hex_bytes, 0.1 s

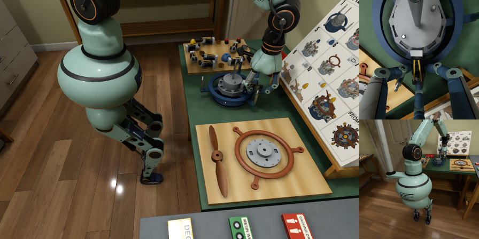R 253 471 563, -4 100 3, 91 2 42, 31, tips 0 -25 146, 21 12 146, -18 11 145. Base. Camera 1342, -3 74 67, 100 4 0

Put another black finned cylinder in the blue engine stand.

800800800800800800C6E800800800800800800800800800800800800
